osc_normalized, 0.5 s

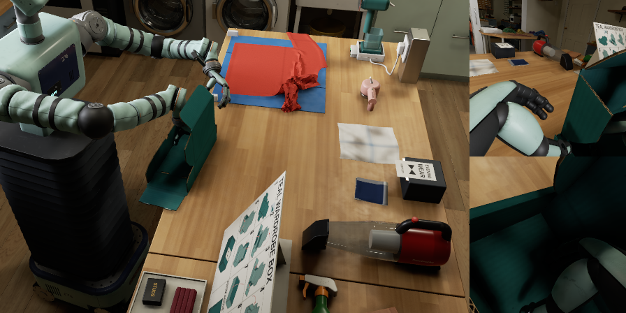R 480 63 929, -36 -10 -93, 89 25 -37, 62, tips 12 3 105, 18 79 105, 4 77 106. L 525 192 1032, -8 -79 -61, -99 10 0, 42, tips 13 -12 105, 18 -68 106, 3 -67 105. Base. Camera 1010 -1021 1966, -23 70 -67, 94 33 2

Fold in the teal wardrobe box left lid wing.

[0.001, 0.000, 0.000, 0.000, 0.000, 0.000, -0.66, 0.000, 0.000, 0.000, -0.005, -0.031, 0.012, -0.010, -0.008, -0.004, 0.006, 0.008, -0.001, 0.000, 0.000, 0.000, -0.05, 0.000, 0.000, 0.000, 0.000, 0.000, 0.000, 0.000, 0.000, 0.000, 0.000, 0.000, 0.000]
